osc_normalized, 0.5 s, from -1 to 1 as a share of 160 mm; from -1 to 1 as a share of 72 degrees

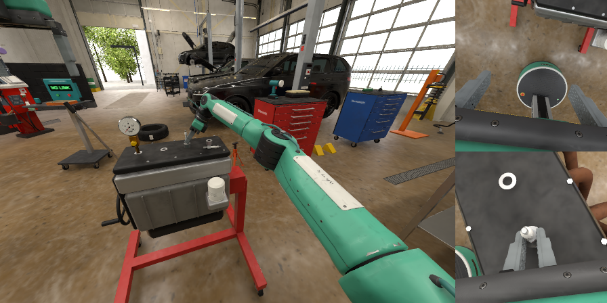R 849 -61 38, 15 56 -82, 96 -27 -1, 16. L 614 237 336, 0 0 -100, 0 -100 0, 110. Camera 143 -28 336, 84 -28 -47, -32 -95 0

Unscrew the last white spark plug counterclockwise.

[-0.041, -0.011, 0.031, -0.004, 0.002, -0.401, 0.34, -0.001, -0.007, 0.002, 0.000, 0.000, 0.000, -1.00]
